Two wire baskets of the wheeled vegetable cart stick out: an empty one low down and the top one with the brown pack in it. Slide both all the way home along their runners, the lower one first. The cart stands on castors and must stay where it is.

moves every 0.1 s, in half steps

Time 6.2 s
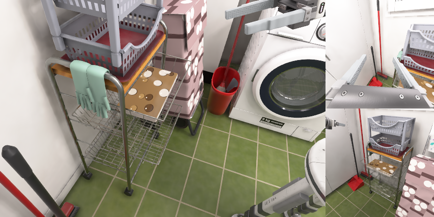C546 R536543351405526481485515598080e665491327

hold
R500504500
R500516500e500516500
R500534500e500534500
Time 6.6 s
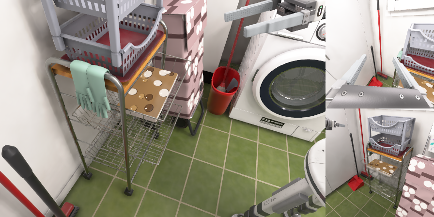C546 R536545351405526481485515598080e665492327

R500548500e500546500
R500556500e495546503
R500552500e498544501
R500546500e498544499
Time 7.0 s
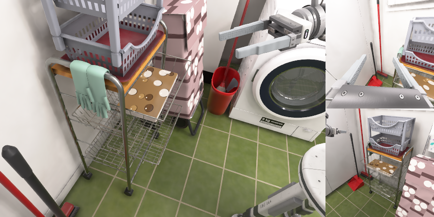C546 R536556351405526481485515598080e665501328

R500542500e500544500
R500542500e500544500
R500542500e500544500
R500538500e502544499
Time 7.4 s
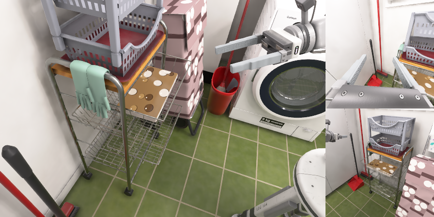C546 R536565351405526481485515598080e665511327

R500530500e507544498
R500516500
hold
hold
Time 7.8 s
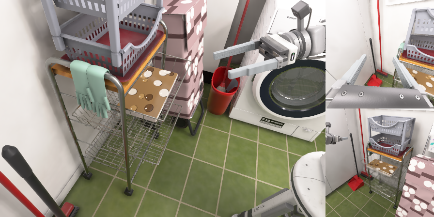C546 R536567351405526481485515598080e665516327

R500502500
hold
R500502500500500500460
R500518508501502498460
R501540517501504496460
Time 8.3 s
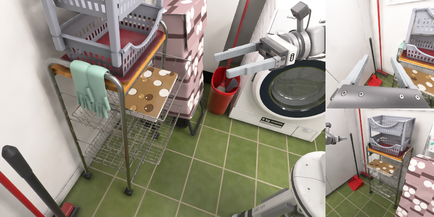C546 R536569352405527482485515598060e665516328

R501562527502506492460
R501576534501506490460
R499592539501508488469
R502602544501510488500
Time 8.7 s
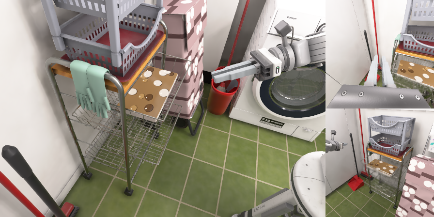C546 R536584358407533486491514598002e657516331

R501606546502510486500
R503608549502510486500
R503606549504510487500
R503606549504510487500
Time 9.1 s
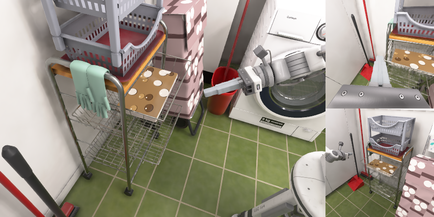C546 R536606368409542493499513599000e644519339

R503606549502510486500
R503608549502512486500
R503606549502512486500
R503604547503510488500
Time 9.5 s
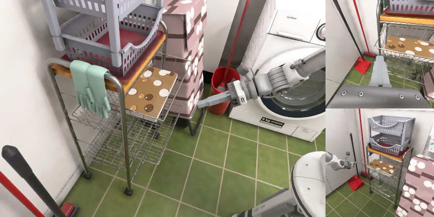C546 R537628378414550501508512599000e629526347

R505606549504510487500
R503606549502510486500
R501604546502510486500
R505606549502510486500
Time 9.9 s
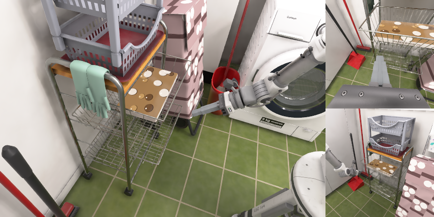C546 R537650388419558507515509598000e615536356

R503606547504510487500
R503606547503512488500
R502606544501512488500
R504604545502510486500
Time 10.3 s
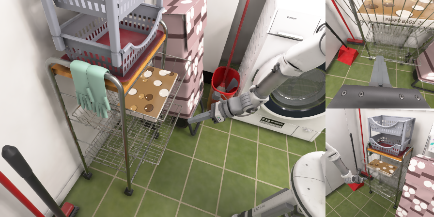C546 R538672398425565514523506597000e602551362

R502606544502510486500
R502606544504510487500
R501606542503510488500
R500604537503508490500
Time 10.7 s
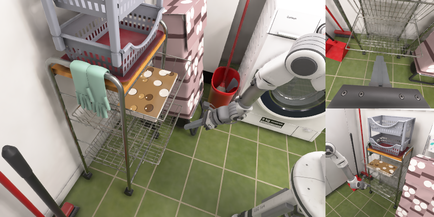C546 R538694407433572520530501595000e592569367

R498594530
R495578524501502498500
R496562515
R496544507
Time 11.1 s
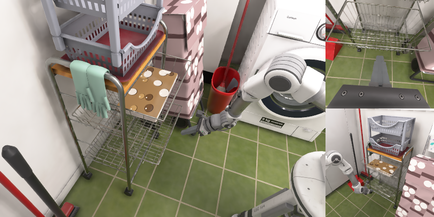C546 R538712412435573522532500595000e588585371

R497524503
hold
hold
hold
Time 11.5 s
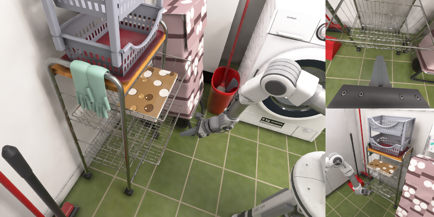C546 R537715413435573522532500595000e588588371

R479502507
R461504512
R456504515
R461502514
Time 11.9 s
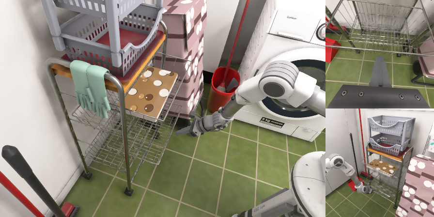C546 R530715415435573522532500595000e587590372

R461502514501500504500
R461502512502500507500
R465500513504500509500
R465500513504500509500
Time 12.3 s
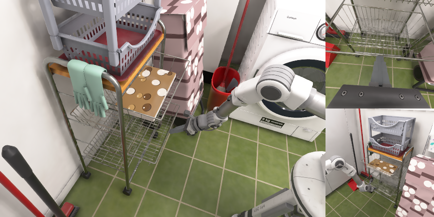C546 R523715418432570523532500595000e587593372

R465500513503500511500
R468500512503500511500
R459500513504500514500
R445500518506500516500
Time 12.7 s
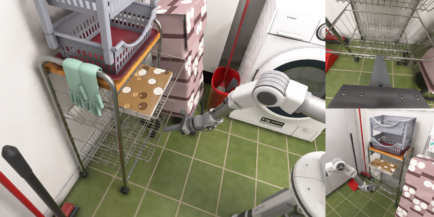C546 R515716420426563525532500595000e586599373

R431500524508500517500
R421500528506500516500
R420500527503500511500
R424500526
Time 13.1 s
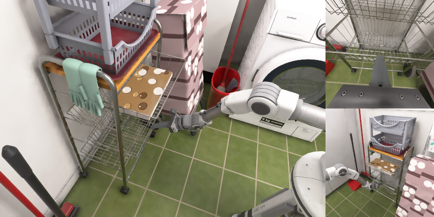C546 R500716425421555527532500595000e587610373

R440500520
R456500515
R470500510
R479500507
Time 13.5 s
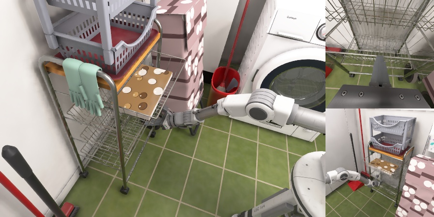C546 R491716428421555527532500595000e588618375

hold
hold
hold
R491500502
R482500505
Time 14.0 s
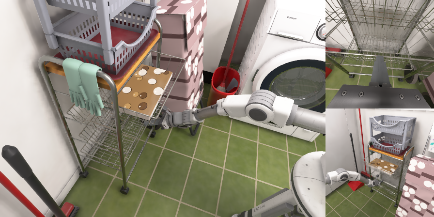C546 R490716429421555527532500595000e589620375

R473500509
R469500508
R475500507
R484500504
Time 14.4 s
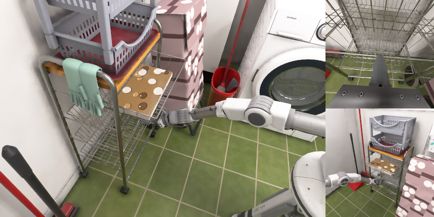C546 R485716430421555527532500595000e591627375

R491500502
hold
hold
hold
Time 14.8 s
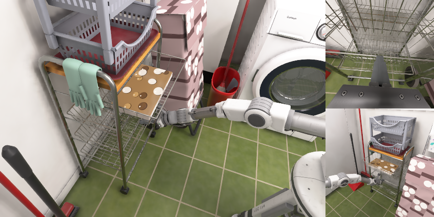C546 R485716431421555527532500595000e591629376

R514500494
R535498485
R561494476
R576486474
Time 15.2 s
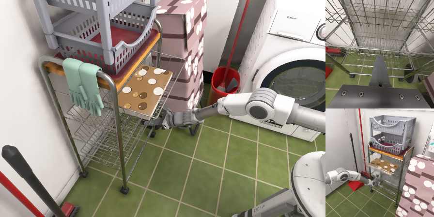C546 R493715427420554527532500595000e589618376

R589472473e483402487
R594462469
R592448468
R587440471
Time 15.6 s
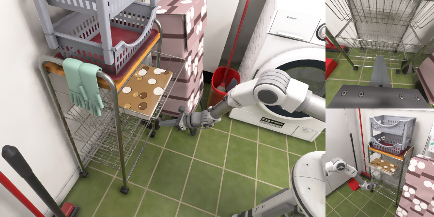C546 R512706421421554527532500595000e587598373

R579426472499500496500
R570420474496500491500
R561410476495498488500
R555406482496498486500
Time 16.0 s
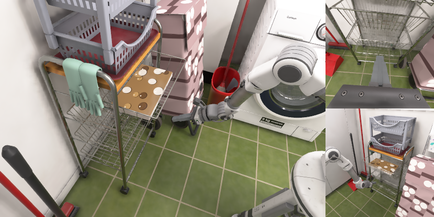C546 R526689417424559526532500595000e591576371

R546400484496500486500
R539396486495500488500
R530396488495500488500
R523394492495500488500
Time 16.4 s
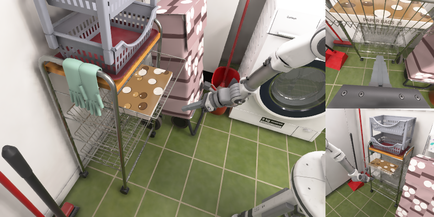C546 R533667414429566524532500595000e602553366

R512394493495500488500
R507396498495498488500
R498412499497498489500
R493430504496500491500e575472528
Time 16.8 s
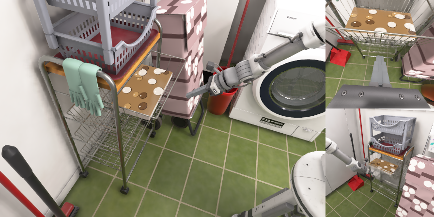C546 R534648413435572522532500595000e618538365

R484448506e558488531
R482462512499500498500
R482478503
R491492502499500498500
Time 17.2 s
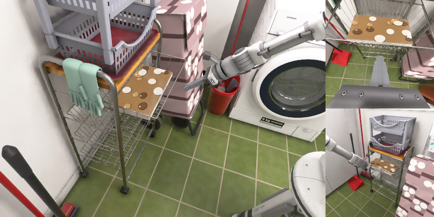C546 R531641415436574521532500595000e624536367

hold
hold
hold
R480500505
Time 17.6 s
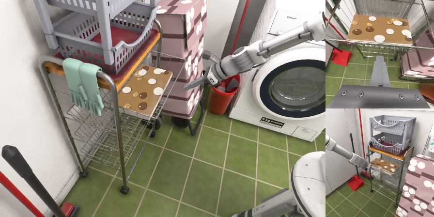C546 R531641415437574521532501595000e623536366

R459502511
R452502513
R459500513502500501500
R461500512501500502500
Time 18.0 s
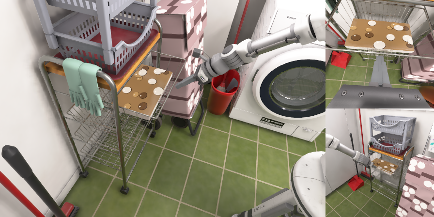C546 R521641418436574521532500595000e616540363

R458500515501500504500
R451500519502500507500
R436498519504500509500
R427498523504500509500
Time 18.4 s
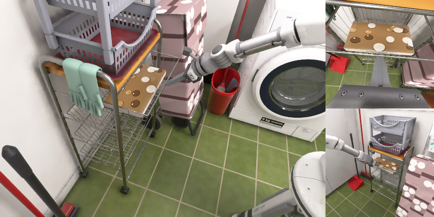C546 R511641421433571522532500595000e610545365

R420496527504500509500
R417498530504500509500
R417498530
R422500526501500504500
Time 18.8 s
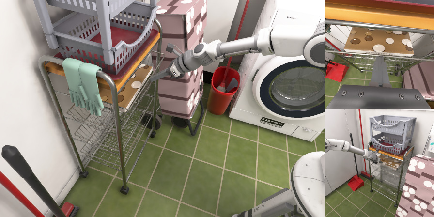C546 R494641427430568523532500595000e599557365

R432498520
R449498519
R463498512
R481498507
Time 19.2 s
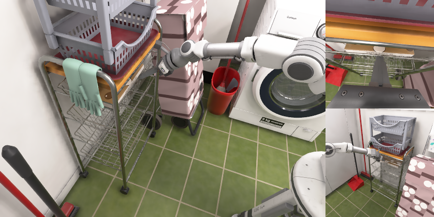C546 R485641430430568523532501595000e591568364

hold
hold
hold
R510496493501500502540
R524494480501500502540
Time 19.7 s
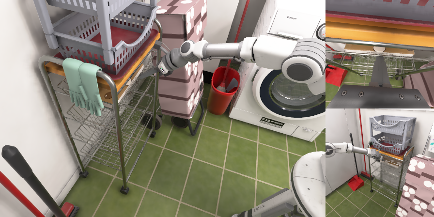C546 R485641430430567523532500595002e592567364

R537494458502500501540
R537494438
R529490415
R518488401
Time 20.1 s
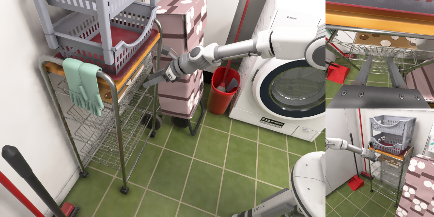C546 R492639418429566524532500595042e599554361

R505486393
R497488395
R485488394
R475488397
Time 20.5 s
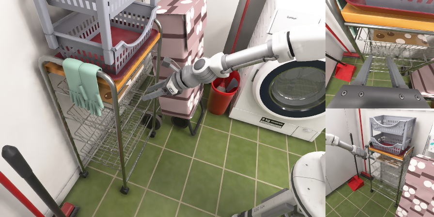C546 R492637396429567524532500595042e601547350

R461488402
R448492412
R430494439
R418494468
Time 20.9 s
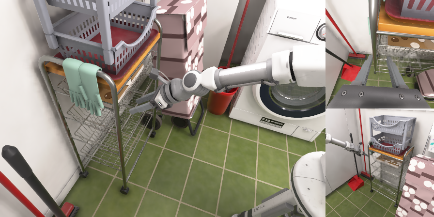C546 R481634379429567524532500595042e593551329

R421496494
R435498509
R452500515
R468500512
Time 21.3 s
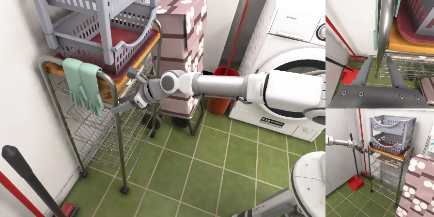C546 R467634379430567524532500595042e584566325

hold
R495500503
hold
R500500500500500500460
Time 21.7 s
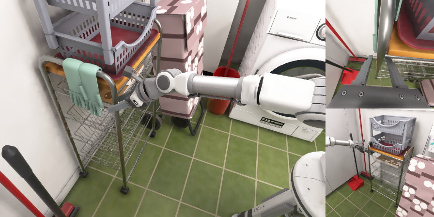C546 R465634379430567524532500595042e583568326

R500498500500500500460
R500500500500500500461
hold
hold
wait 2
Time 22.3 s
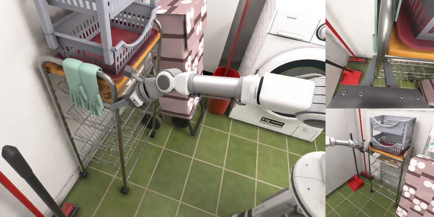C546 R465634380430567524532500595019e583568326

R505502497
R509502496
R516502494
R521502493
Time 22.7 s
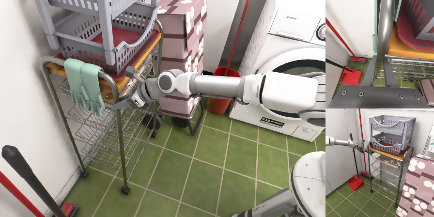C546 R467634379429567524532500595019e584566325

R521502491
R519502493
R514502494
R511502497
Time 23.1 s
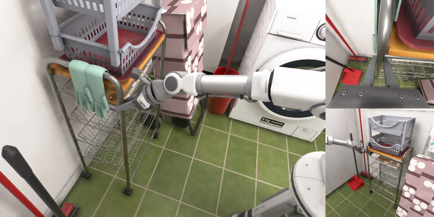C546 R471634378429566524532500595019e586561325

R507502498
hold
hold
hold
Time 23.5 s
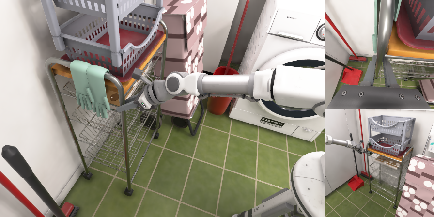C546 R471634377429566524532500595019e587561324

R500502500499500498525
hold
R500498500500500500500
hold
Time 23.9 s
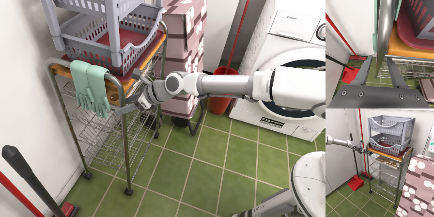C546 R471634377430567524532500595044e586561324

R507498498
R523500494
R541496487500500500536
R559490482
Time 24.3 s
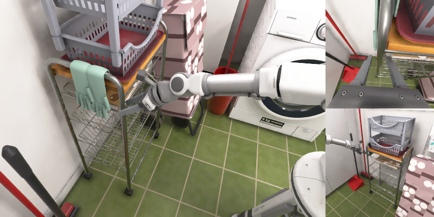C546 R476634376430567524532500595051e590556324

R569484476
R580478473
R578472474
R567468477
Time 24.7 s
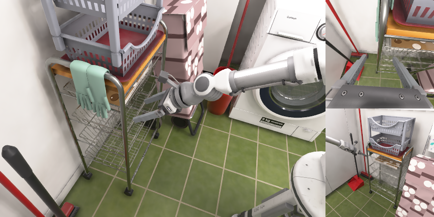C546 R491629371429567524532500595080e602541327

R551472483
R537478488
R524486494
hold
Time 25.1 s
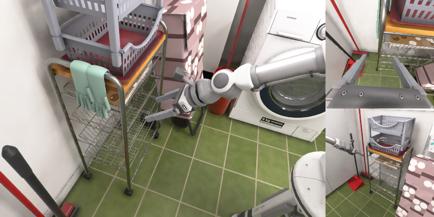C546 R499624368430567524532500595080e610534326

hold
hold
R500500500
hold
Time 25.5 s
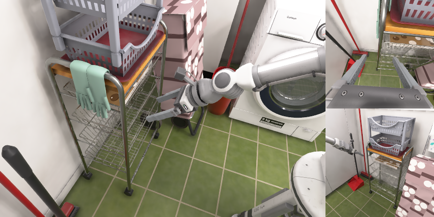C546 R500624368430567524532500595080e611534326

hold
hold
hold
hold
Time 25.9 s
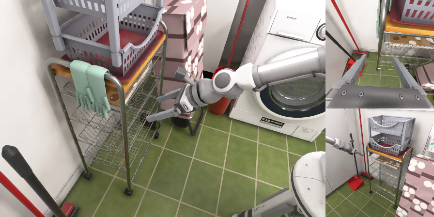C546 R500624368430567524532500595080e611534326

hold
hold
hold
hold
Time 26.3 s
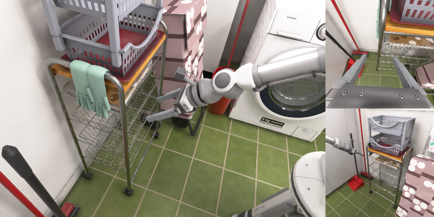C546 R500624368430567524532500595080e611534326

done
